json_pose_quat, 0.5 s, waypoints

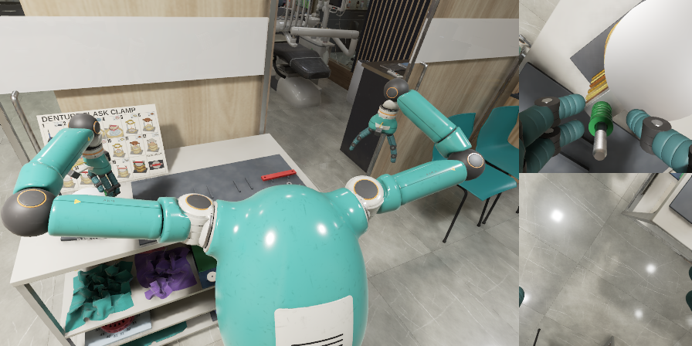R 324 -412 262, 0 0 -100, 67 74 0, 126, tips 0 -75 146, 12 74 147, -12 74 147. L 345 507 163, 0 0 -100, 69 72 0, 32, tips 0 25 146, 12 -24 146, -12 -24 146. Base. Camera -429 226 810, 76 -22 -61, -22 -97 8
{"right": {"position": [0.324, -0.412, 0.262], "rotation": [0.001, 0.359, 0.933, -0.001], "gripper": 0.126, "thumb": [0.000, -0.075, 0.146], "index": [0.012, 0.074, 0.147], "middle": [-0.012, 0.074, 0.147]}, "left": {"position": [0.345, 0.507, 0.163], "rotation": [0.001, -0.375, -0.927, 0.000], "gripper": 0.032, "thumb": [0.000, 0.025, 0.146], "index": [0.012, -0.024, 0.146], "middle": [-0.012, -0.024, 0.146]}, "base": [0.000, 0.000, 0.000]}

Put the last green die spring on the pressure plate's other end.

{"left": {"position": [0.345, 0.502, 0.213], "rotation": [0.001, -0.383, -0.924, -0.001], "gripper": 0.033, "thumb": [0.000, 0.026, 0.146], "middle": [-0.012, -0.025, 0.146]}}
